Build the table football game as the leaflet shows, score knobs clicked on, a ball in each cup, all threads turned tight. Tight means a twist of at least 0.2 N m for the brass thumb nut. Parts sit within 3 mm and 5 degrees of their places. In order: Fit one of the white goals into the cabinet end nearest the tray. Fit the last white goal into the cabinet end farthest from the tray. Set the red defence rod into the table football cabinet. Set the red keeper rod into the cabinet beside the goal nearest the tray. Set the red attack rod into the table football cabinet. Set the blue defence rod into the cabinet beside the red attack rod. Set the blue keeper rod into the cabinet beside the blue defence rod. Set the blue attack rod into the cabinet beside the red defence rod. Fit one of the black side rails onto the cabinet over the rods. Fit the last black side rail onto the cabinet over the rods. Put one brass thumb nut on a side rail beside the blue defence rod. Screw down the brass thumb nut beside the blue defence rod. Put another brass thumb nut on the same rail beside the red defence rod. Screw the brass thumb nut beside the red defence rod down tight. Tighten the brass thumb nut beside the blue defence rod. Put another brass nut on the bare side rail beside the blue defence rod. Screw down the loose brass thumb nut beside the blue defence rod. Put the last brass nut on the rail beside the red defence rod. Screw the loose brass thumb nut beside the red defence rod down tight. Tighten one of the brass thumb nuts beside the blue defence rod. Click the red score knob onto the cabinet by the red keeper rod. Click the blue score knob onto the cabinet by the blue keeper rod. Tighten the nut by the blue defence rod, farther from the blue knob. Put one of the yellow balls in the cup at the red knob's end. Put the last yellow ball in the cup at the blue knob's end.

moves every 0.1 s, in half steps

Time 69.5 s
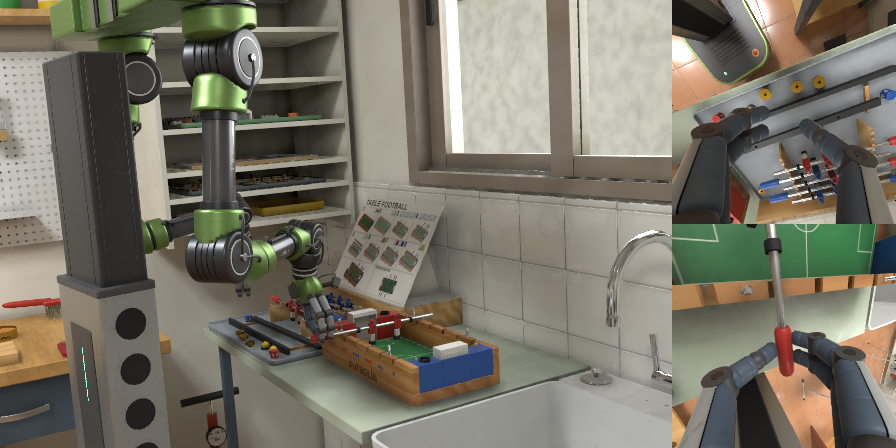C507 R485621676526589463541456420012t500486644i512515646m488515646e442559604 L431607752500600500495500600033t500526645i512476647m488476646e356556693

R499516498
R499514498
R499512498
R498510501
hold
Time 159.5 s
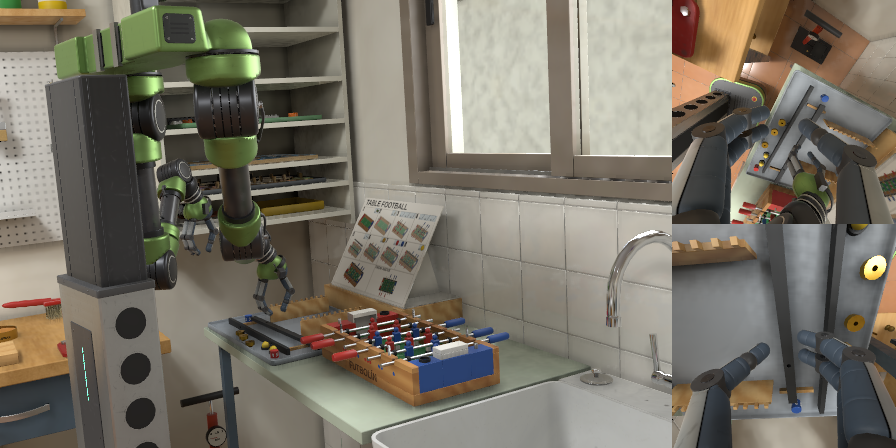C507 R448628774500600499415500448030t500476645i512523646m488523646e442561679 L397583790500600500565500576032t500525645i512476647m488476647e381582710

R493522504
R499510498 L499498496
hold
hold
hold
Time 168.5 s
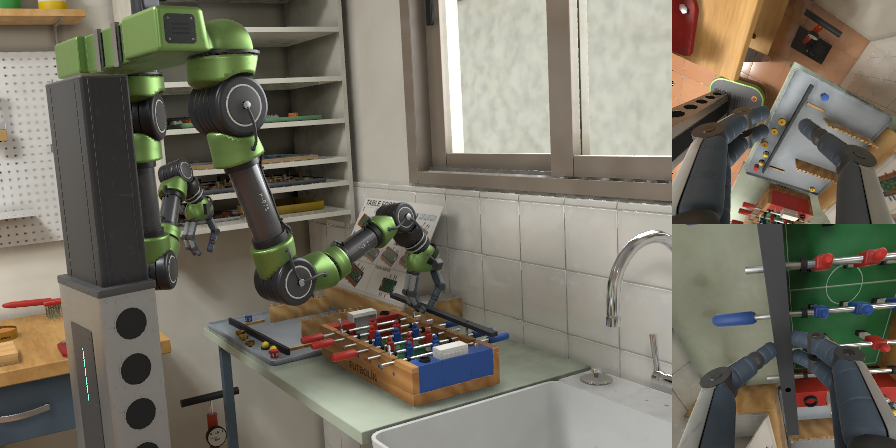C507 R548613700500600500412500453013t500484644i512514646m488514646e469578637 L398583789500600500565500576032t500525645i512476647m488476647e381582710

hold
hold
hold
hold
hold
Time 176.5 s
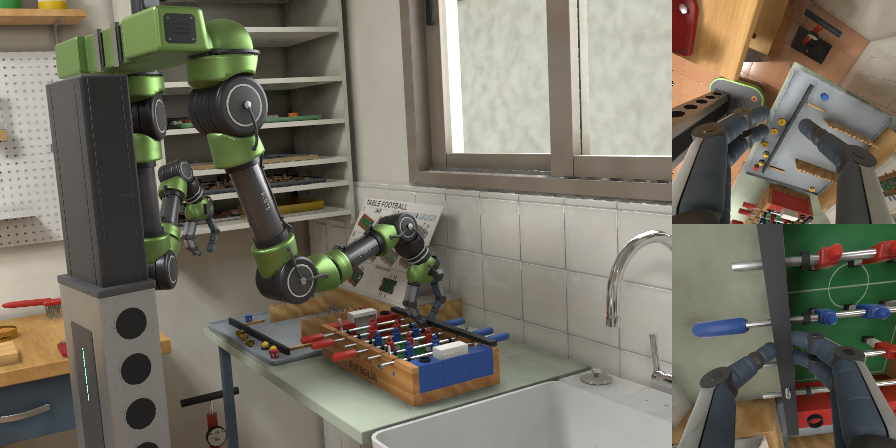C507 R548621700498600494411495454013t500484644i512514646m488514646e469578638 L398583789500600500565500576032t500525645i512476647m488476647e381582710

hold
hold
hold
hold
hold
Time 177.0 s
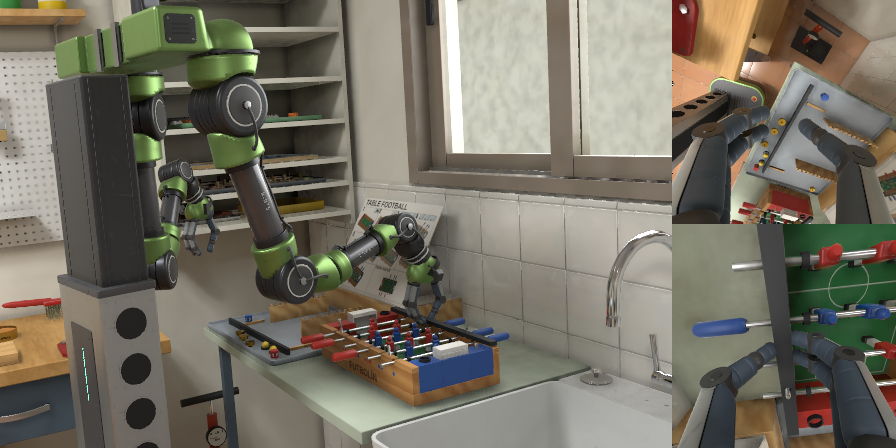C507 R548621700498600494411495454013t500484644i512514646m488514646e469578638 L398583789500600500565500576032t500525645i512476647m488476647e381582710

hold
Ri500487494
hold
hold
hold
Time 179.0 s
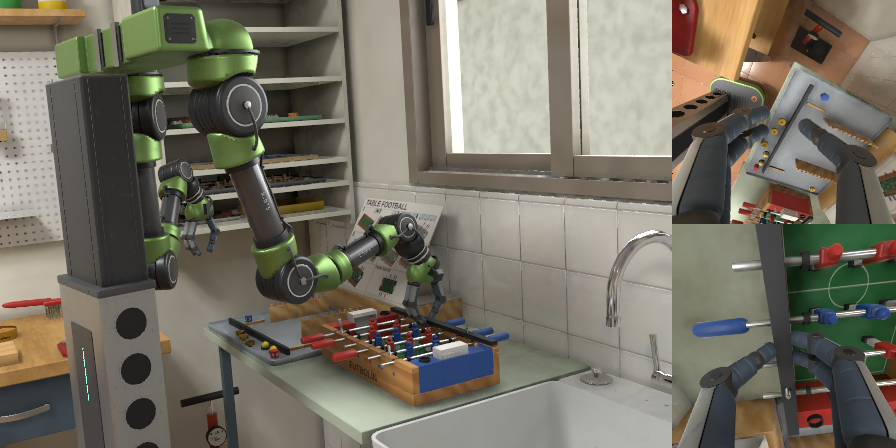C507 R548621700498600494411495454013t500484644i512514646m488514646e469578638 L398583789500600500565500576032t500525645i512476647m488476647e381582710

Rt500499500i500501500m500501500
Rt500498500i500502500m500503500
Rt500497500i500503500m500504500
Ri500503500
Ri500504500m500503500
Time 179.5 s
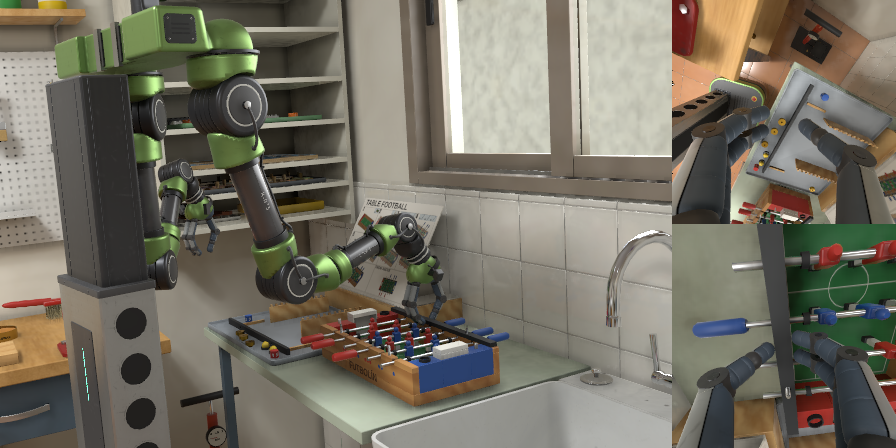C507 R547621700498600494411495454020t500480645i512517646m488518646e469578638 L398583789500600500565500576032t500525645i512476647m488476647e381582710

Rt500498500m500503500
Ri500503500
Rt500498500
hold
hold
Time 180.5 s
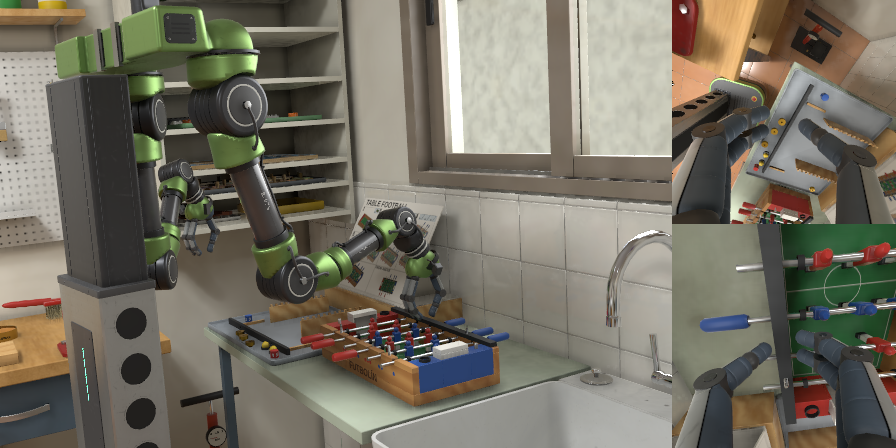C507 R547616700498600494411495454026t500478645i512521646m488521646e470578639 L398583789500600500565500576032t500525645i512476647m488476647e381582710

R431464533t500504499i500496499m500496499
R407474545500498500500t500500501i500499500m500499500
R391484554503498500500t500505499i500496499m500496499
R383492557t500500501i500500501m500500501
R381496557t500506498i500496499m500495499
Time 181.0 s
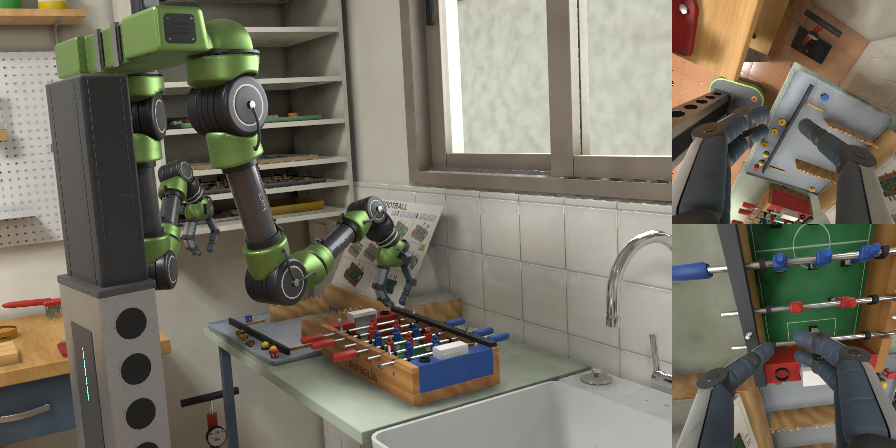C507 R528611710498600495412496453020t500481645i512519646m488518646e463579638 L398583789500600500565500576032t500525645i512476647m488476647e381582710

R379500559t500499501i500501501m500501501
R380502560503498500500
R382504559
R381506557503498500500m500501500
R381506557
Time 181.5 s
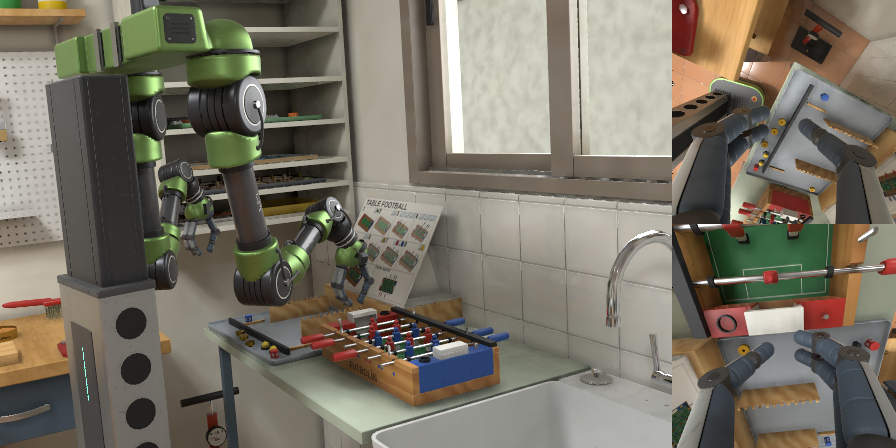C507 R502612723499600496412497453021t500480646i512519647m488519647e457580640 L398583789500600500565500576032t500525645i512476647m488476647e381582710

R381506557503500500500
R382506559503498500500
R382506559
R381508557503498500500
R381510557
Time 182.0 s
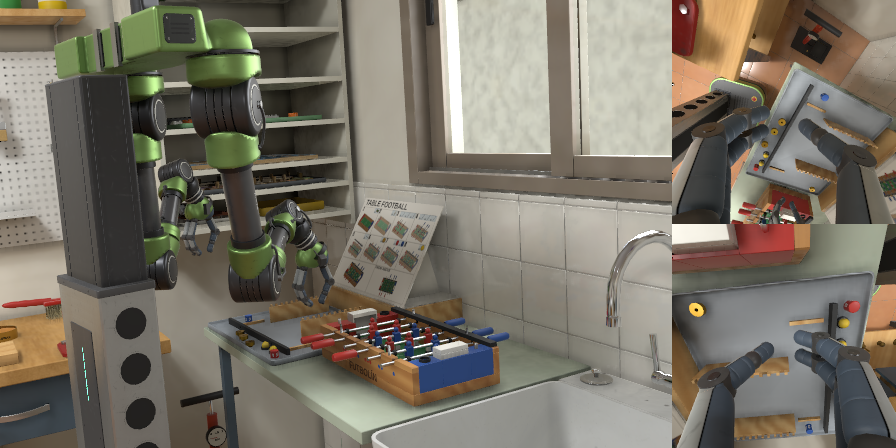C507 R476613736499600498412498452021t500480646i512519647m488519647e452578646 L398583790500600500565500576032t500525645i512476647m488476647e381582710

R381514557
R383520557503500500500
R385528556503498500500
R388536554
R397546549503498500500
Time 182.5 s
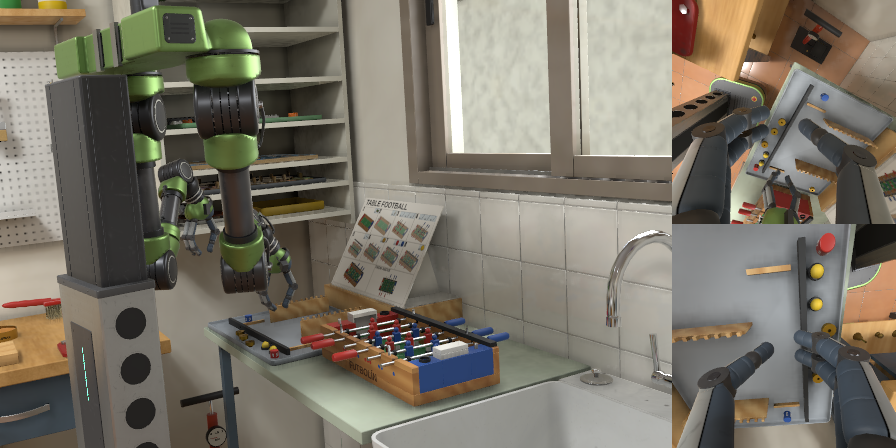C507 R451619749500600499413500451022t500480646i512519647m488519647e445575656 L397583790500600500565500576032t500525645i512476647m488476647e381582710

R417556539
R443560525
R468552512
R485536505
R496520498
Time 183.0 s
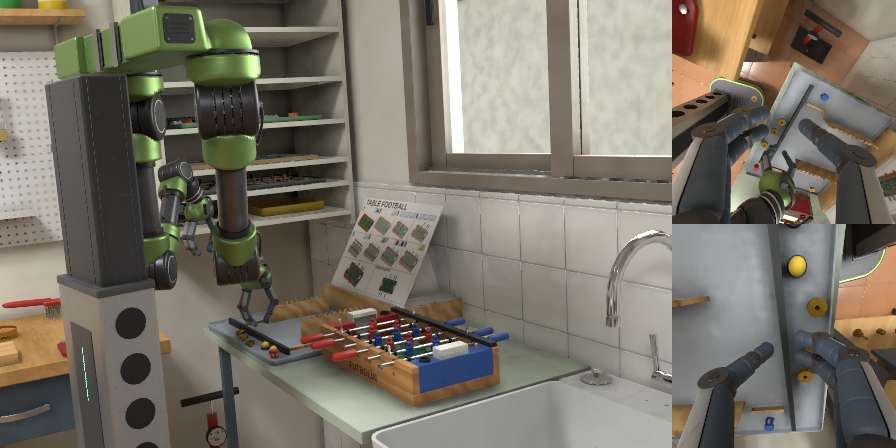C507 R439630755500600499413500451022t500480646i512519647m488519647e440572662 L397583790500600500565500576032t500525645i512476647m488476647e381582710

hold
hold
hold
hold
hold
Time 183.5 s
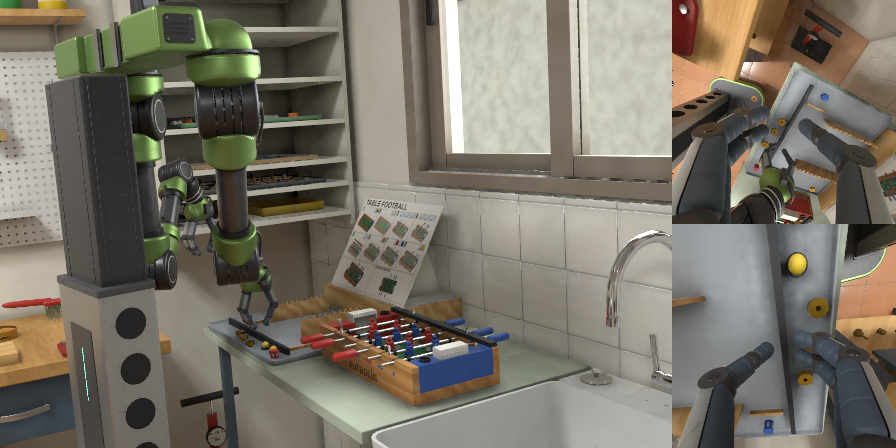C507 R439631755500600500413500451022t500480646i512519647m488519647e440572662 L397583789500600500565500576032t500525645i512476647m488476647e381582710

hold
hold
hold
R500498497
hold
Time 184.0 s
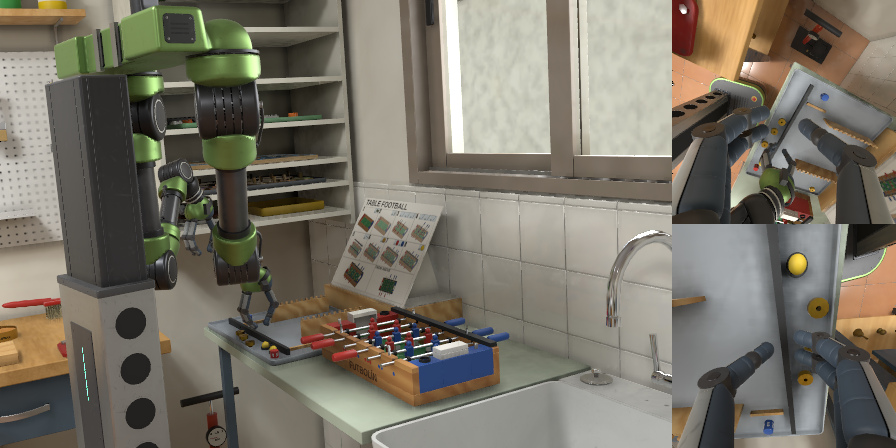C507 R439631755500600500413500451022t500480646i512519647m488519647e440572662 L398583790500600500565500576032t500525645i512476647m488476647e381582710

hold
hold
hold
hold
hold
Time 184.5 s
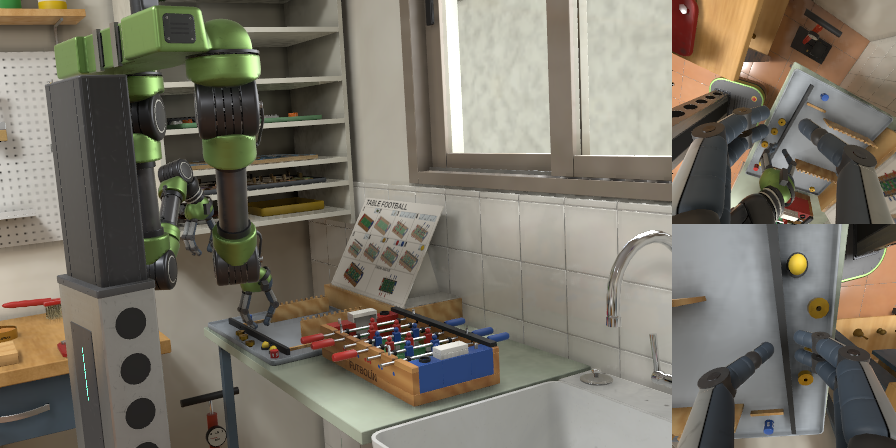C507 R439631755500600500413500451022t500480646i512519647m488519647e440572662 L398583790500600500565500576032t500525645i512476647m488476647e381582710

hold
hold
hold
hold
hold
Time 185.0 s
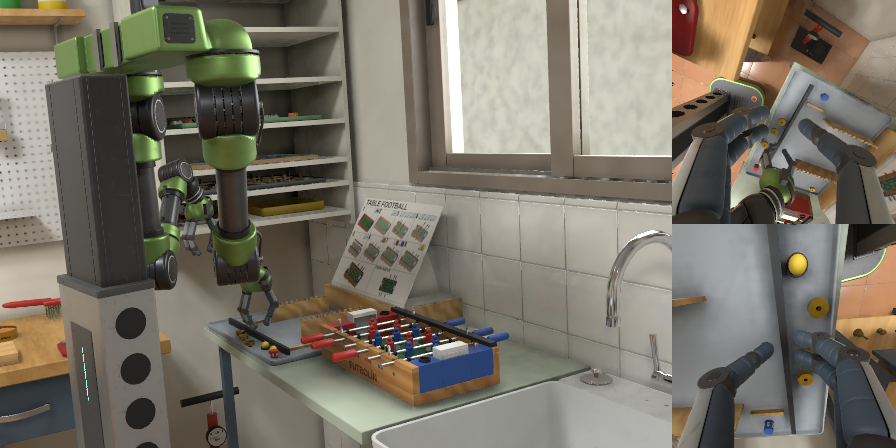C507 R439631755500600500413500451022t500480646i512519647m488519647e440572662 L398583790500600500565500576032t500525645i512476647m488476647e381582710

R502508499
R502520499
R502532499
R500538497
R500536497
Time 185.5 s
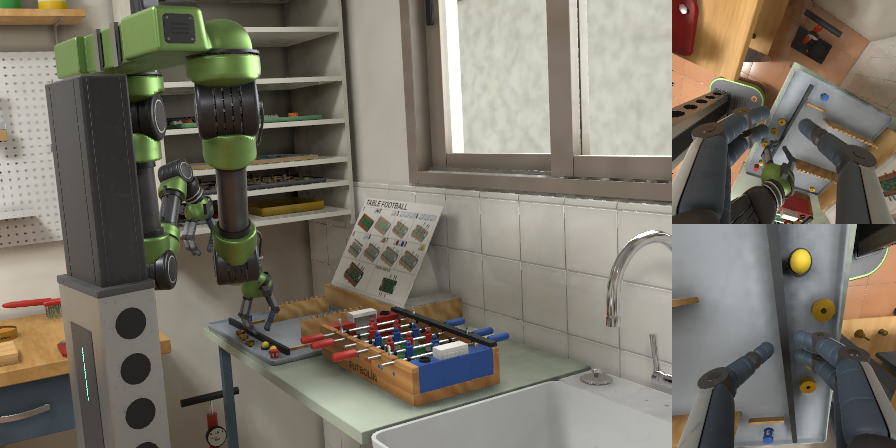C507 R439636756500600500413500451022t500480646i512519647m488519647e440571663 L398583790500600500565500576032t500525645i512476647m488476647e381582710

R500528497
R500516497
R500506497
hold
Rt500505500i500495500m500496500
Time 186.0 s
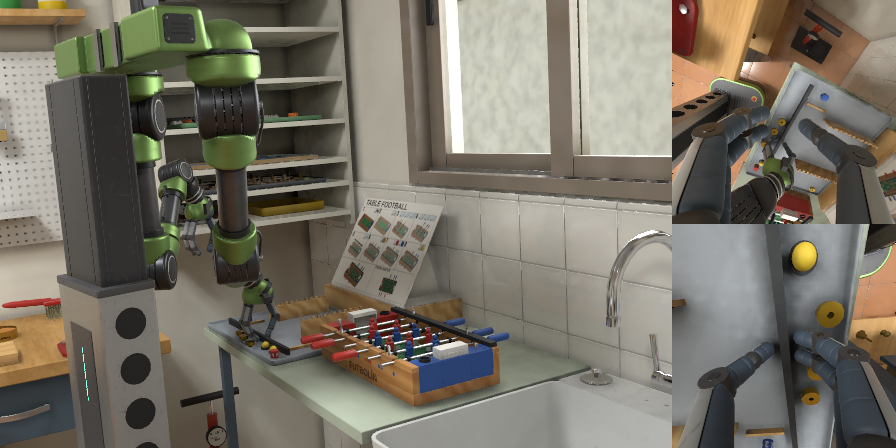C507 R439640755500600500413500451022t500480646i512519647m488519647e440571663 L398583790500600500565500576032t500525645i512476647m488476647e381582710

Rt500506500m500495500
Rt500506500i500494500m500495500
Rt500506500i500494500m500495500
Rt500506500i500494500m500495500
Rt500506500i500494500m500495500
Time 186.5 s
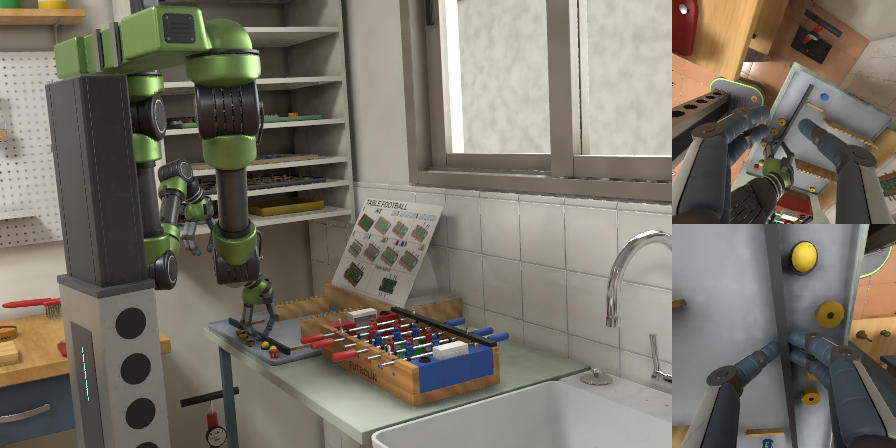C507 R439640755500600500413500451007t500488646i512512647m488513647e440571663 L398583790500600500565500576032t500525645i512476647m488476647e381582710

Rt500502499i500498499m500499500
Rt500507496i500494497m500496498
Rt500512493i500490495m500492496
Rt500515493i500488495m500489495
hold
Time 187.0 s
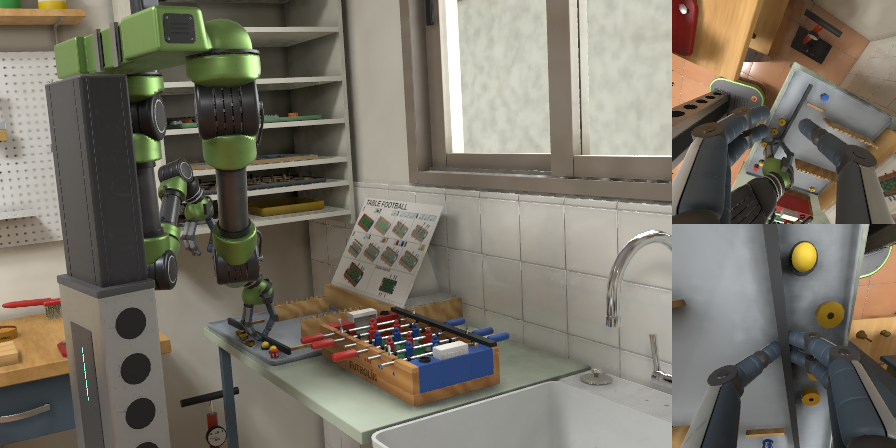C507 R439640755500600500413500451005t500490645i512511647m488512647e440571663 L398583790500600500565500576032t500525645i512476647m488476647e381582710

Rt500513494
hold
Ri500488495
hold
hold
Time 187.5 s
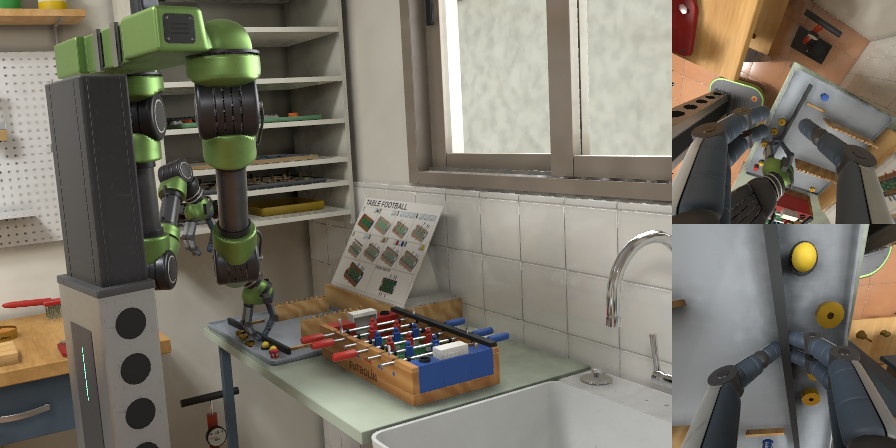C507 R439640755500600500413500451004t500490645i512511647m488512646e440571663 L398583790500600500565500576032t500525645i512476647m488476647e381582710

R500484497
R500470497502500499500
R506458498505500493500
R513454497510500484500
R525464495515500471500
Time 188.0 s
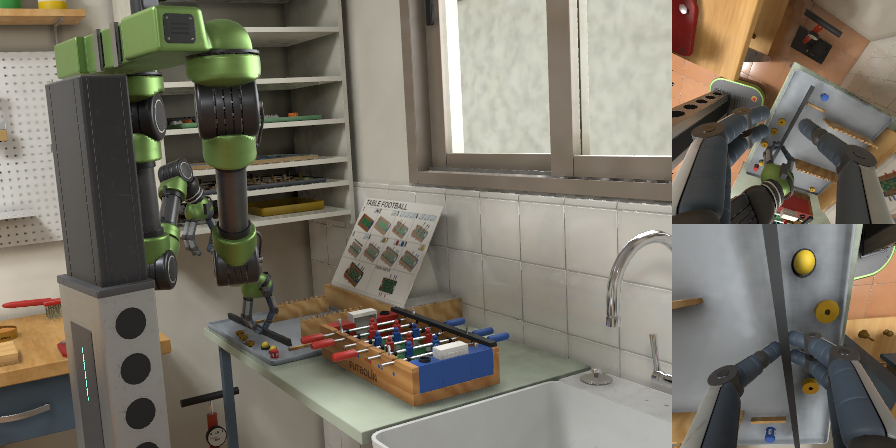C507 R440634755504600502413504451004t500490645i512511647m488512646e440572661 L398583790500600500565500576032t500525645i512476647m488476647e381582710

R532478494521500463500
R536492493523500459500
R539498493525500458500
R540500495525500455500
R540504495525500455500
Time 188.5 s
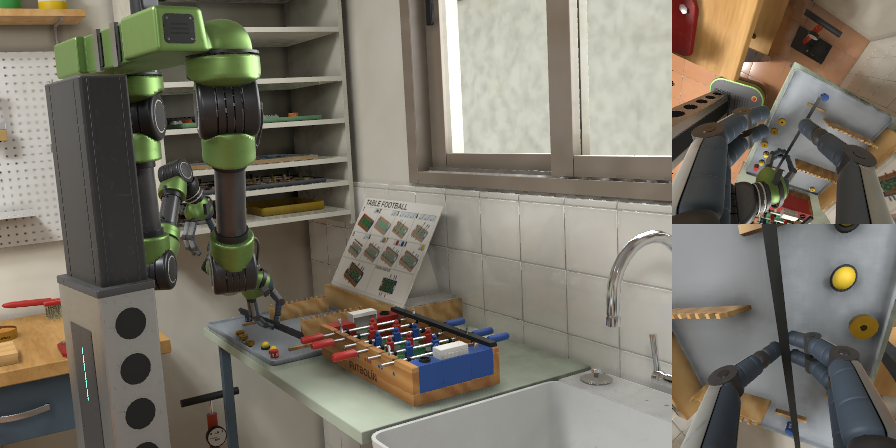C507 R449632755532593518419537454004t500490645i512511647m488512647e439575654 L397583789500600500565500576032t500525645i512476647m488476647e381582710

R537510494525500458500
R532518494521500463500
R522524495515500474500
R513524497508498485500
hold
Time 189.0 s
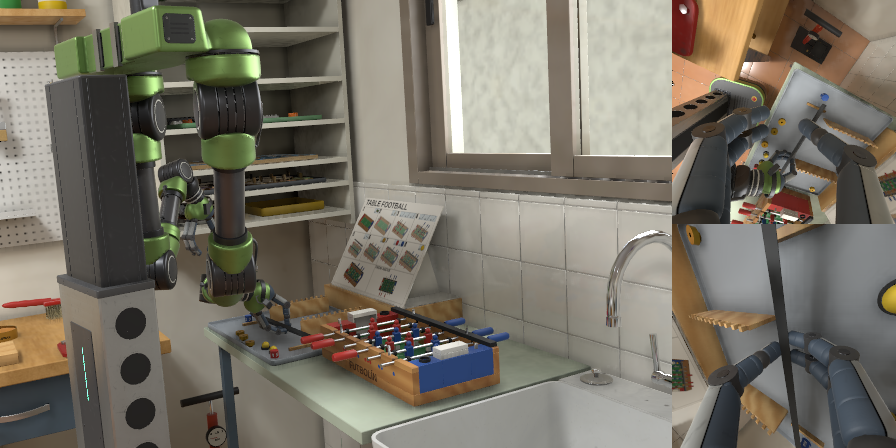C507 R456635755553579530431561461004t500490645i512511647m488512647e438576653 L398583789500600500565500576032t500525645i512476647m488476647e381582710

R500508497502500499500
hold
hold
hold
R500498497
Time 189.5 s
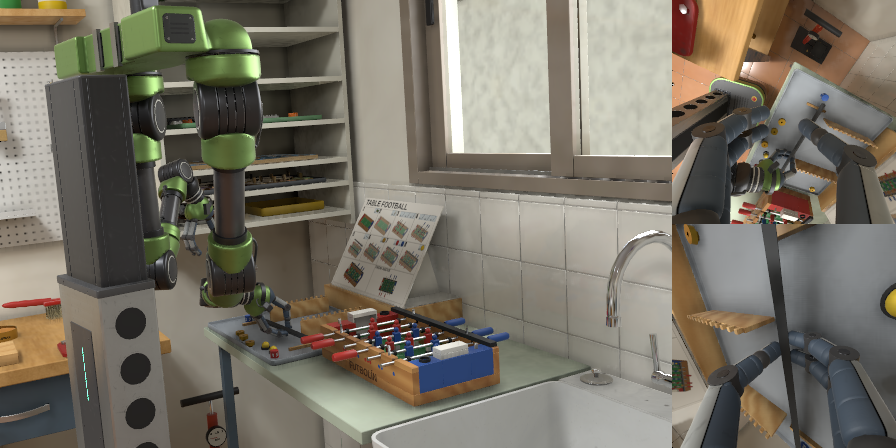C507 R456637755554579530432562461004t500490645i512511647m488512647e438575653 L398583790500600500565500576032t500525645i512476647m488476647e381582710

Rt500512495m500488495
hold
hold
hold
hold
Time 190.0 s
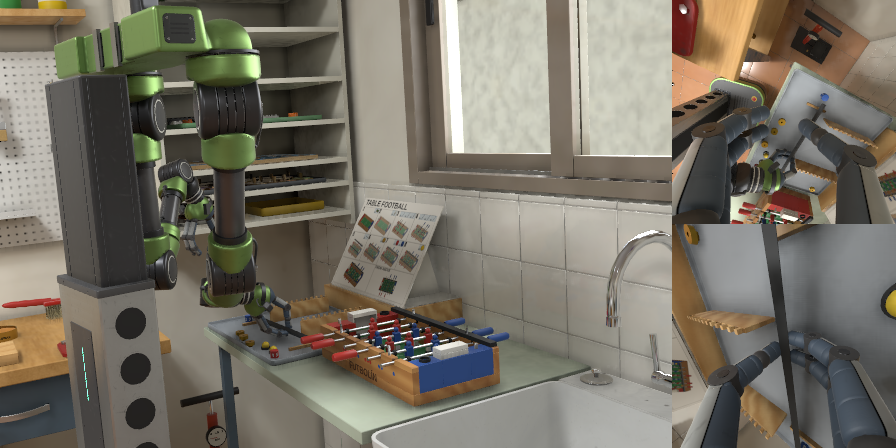C507 R456636755554579530431562461005t500490645i512511647m488512646e438575653 L398583790500600500565500576032t500525645i512476647m488476647e381582710

hold
hold
R500502497
R500506497
R499506498
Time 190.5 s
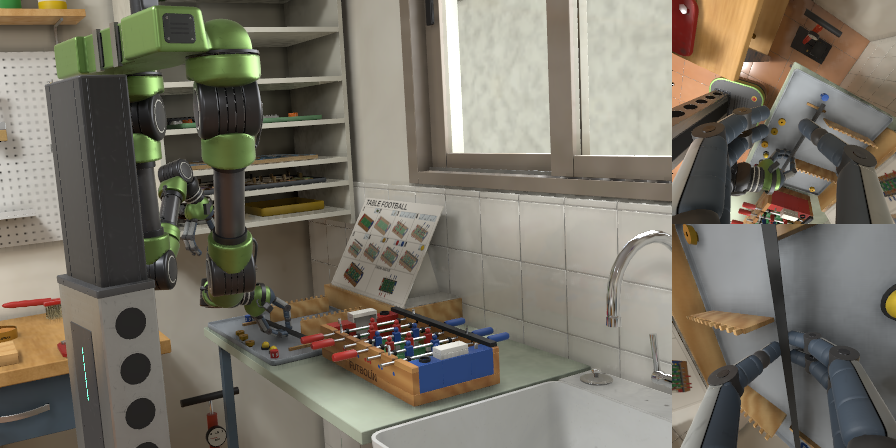C507 R456637755554579530431562461005t500490645i512511647m488512646e438575653 L398583790500600500565500576032t500525645i512476647m488476647e381582710

R499506498
hold
R500502497t500509496i500491496m500491496
Rt500503499i500497499m500497499
Rt500499500i500501500m500501500
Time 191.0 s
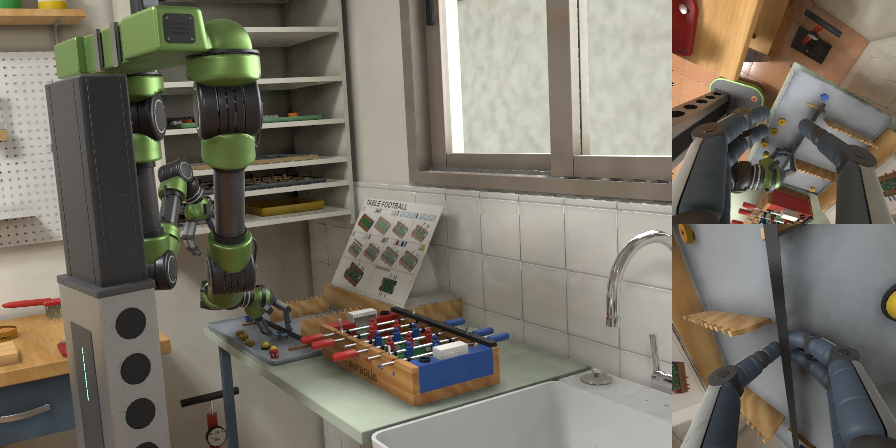C507 R456638755554579530431562461005t500489645i512512647m488512646e438575654 L398583790500600500565500576032t500525645i512476647m488476647e381582710

R499498496t500498500i500502500m500502500
Rt500497500i500503500m500503500
Rt500496500i500504500m500504500
Rt500493500i500506500m500506500
Ri500504500
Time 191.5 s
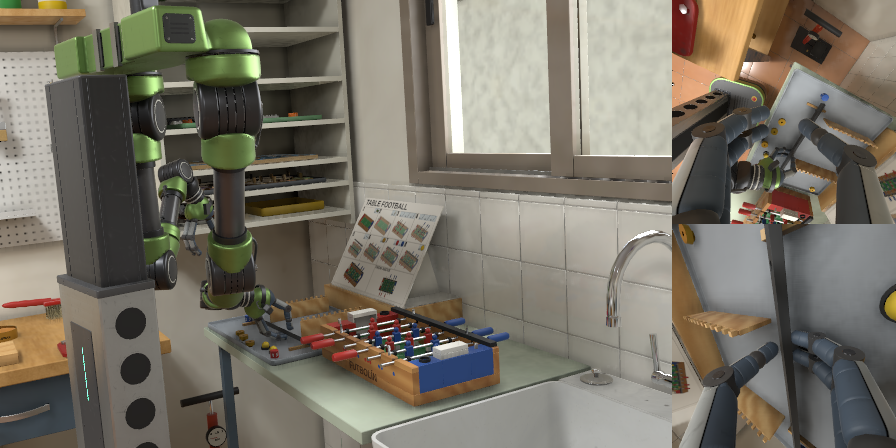C507 R456638755554579530431562461016t500484645i512517647m488517647e438575654 L398583790500600500565500576032t500525645i512476647m488476647e381582710

hold
hold
hold
R497498497m500499500
R496496495
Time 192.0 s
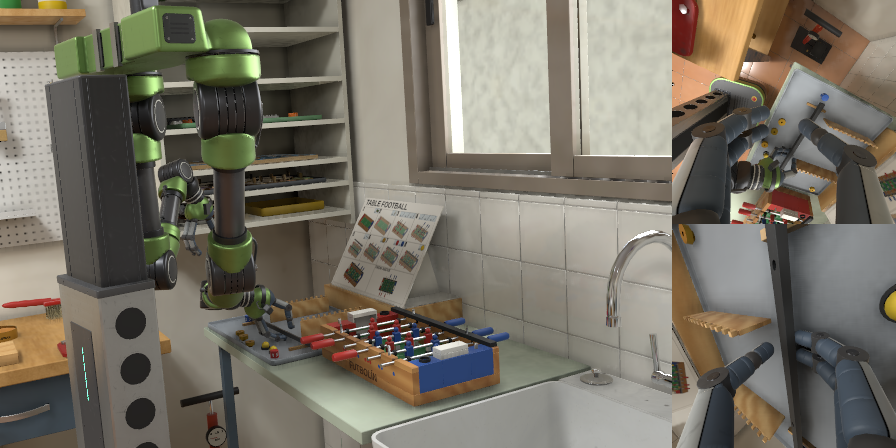C507 R456638755554579530431562461022t500480645i512519647m488520647e438575654 L398583790500600500565500576032t500525645i512476647m488476647e381582710

R492494494
R491494492
R491494492
R491496492
R491494492
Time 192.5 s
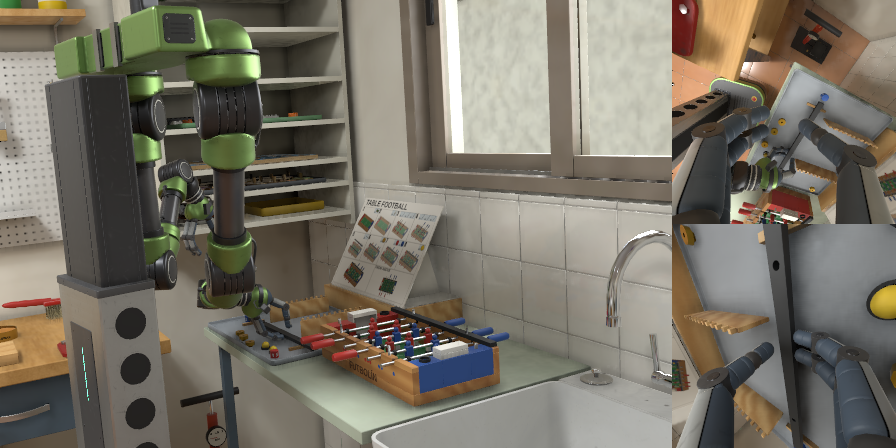C507 R454637754554579530431562461022t500480645i512519647m488519647e438575653 L397583789500600500565500576032t500525645i512476647m488476647e381582710

R492492494t500496500i500504499m500504500
R496484495497500508500
R498478501492500518500
R502472509482500531500i500502500
R503472516477500541500
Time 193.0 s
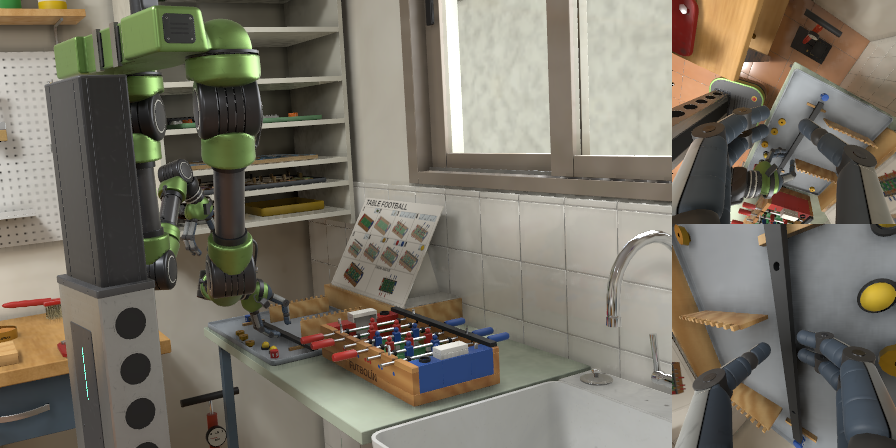C507 R453634754546585526426553458029t500476645i512523646m488523647e439576652 L397583789500600500565500576032t500525645i512476647m488476647e381582710

R501474523473500549500
R501482528472500550500
R499488530472498550500
R499490530475498548500
R500494524480500538500
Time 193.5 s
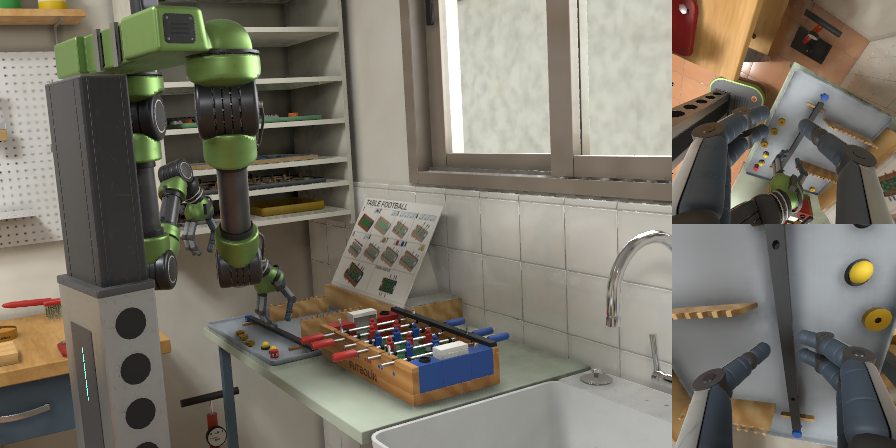C507 R452631759513599507414515451029t500476645i512523646m488523647e443572661 L398583790500600500565500576032t500525645i512476647m488476647e381582710

R500494516485500529500
hold
R500498500
hold
R499498498500500500500
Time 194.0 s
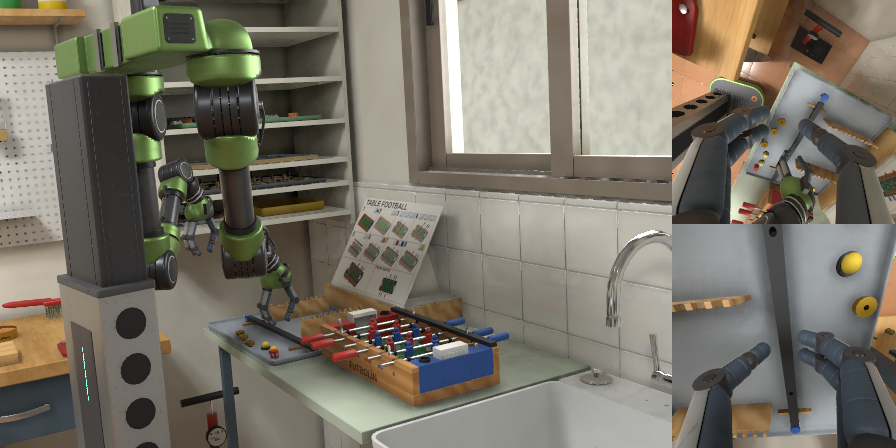C507 R452631762500600500413500450029t500476645i512523646m488523647e444569667 L398583789500600500565500576032t500525645i512476647m488476647e381582710

hold
hold
hold
hold
hold
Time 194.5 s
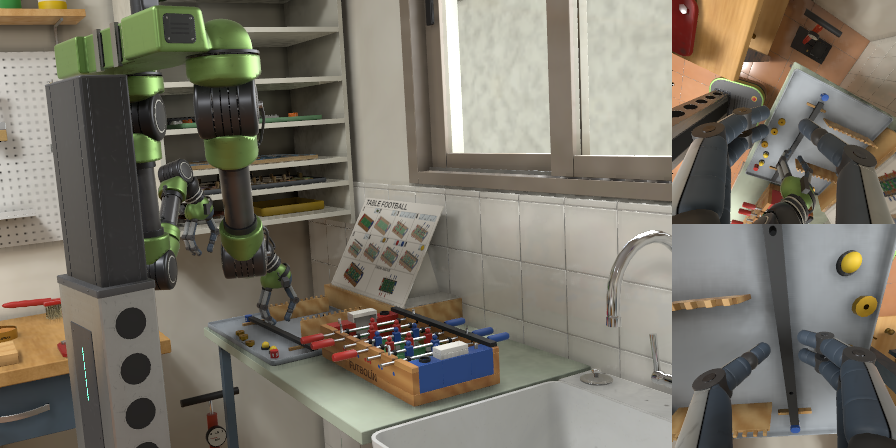C507 R452631762500600500413500450029t500476645i512523646m488523647e444569667 L398583790500600500565500576032t500525645i512476647m488476647e381582710

hold
hold
hold
hold
hold
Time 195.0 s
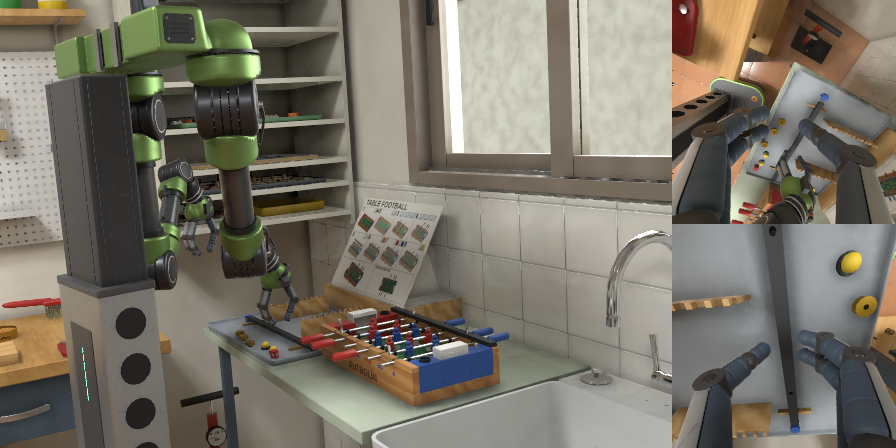C507 R452631762500600500413500450029t500476645i512523646m488523647e444569667 L398583790500600500565500576032t500525645i512476647m488476647e381582710

hold
hold
R499500496
R499508496
R499520496500498500500
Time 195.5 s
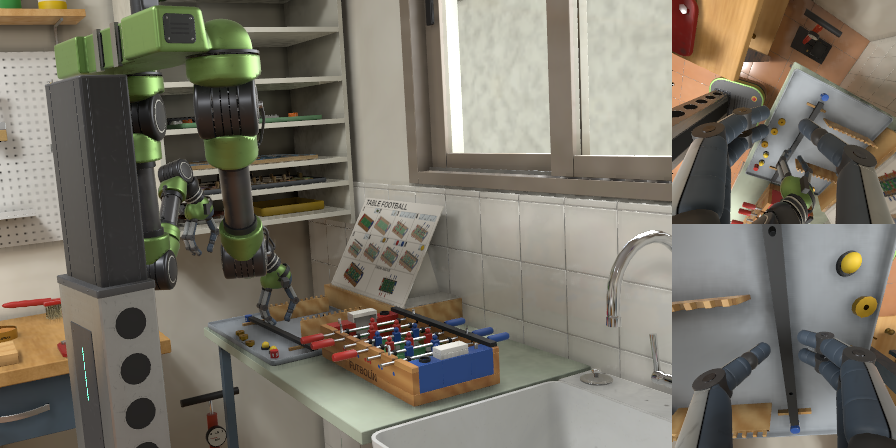C507 R452631762500600500413500450029t500476645i512523646m488523647e444569667 L398583790500600500565500576032t500525645i512476647m488476647e381582710

R500532497
R500540497
R500536497
R500528497
R500516497
